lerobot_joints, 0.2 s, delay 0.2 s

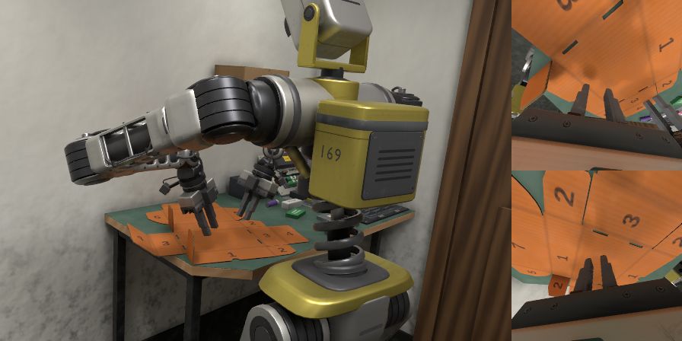R joints 92 38 -121 97 -77 40 -61, 445 -108 861, 4 39 -92, -93 -32 -17, 15. L joints 61 33 -82 100 -101 69 -88, 394 35 858, -9 -37 -93, 50 -82 27, 28. Torso joints 448. Base. Camera -542 572 1257, 79 -57 -21, -57 -82 8
{"right_j1.pos": 91.8, "right_j2.pos": 38.2, "right_j3.pos": -121.4, "right_j4.pos": 97.3, "right_j5.pos": -77.4, "right_j6.pos": 39.7, "right_j7.pos": -61.3, "right_grip.pos": 14, "left_j1.pos": 61.3, "left_j2.pos": 32.5, "left_j3.pos": -82.1, "left_j4.pos": 99.6, "left_j5.pos": -100.6, "left_j6.pos": 69.1, "left_j7.pos": -87.8, "left_grip.pos": 25, "t1.pos": 447.9, "forward.pos": 0.0, "left.pos": 0.0, "turn_left.pos": 0.0}

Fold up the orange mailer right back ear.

{"right_j1.pos": 93.1, "right_j2.pos": 38.3, "right_j3.pos": -120.6, "right_j4.pos": 91.3, "right_j5.pos": -78.2, "right_j6.pos": 53.8, "right_j7.pos": -94.8, "right_grip.pos": 0, "left_j1.pos": 57.2, "left_j2.pos": 27.8, "left_j3.pos": -78.0, "left_j4.pos": 89.5, "left_j5.pos": -96.6, "left_j6.pos": 65.2, "left_j7.pos": -66.2, "left_grip.pos": 65, "t1.pos": 447.9, "forward.pos": 0.0, "left.pos": 0.0, "turn_left.pos": 0.0}
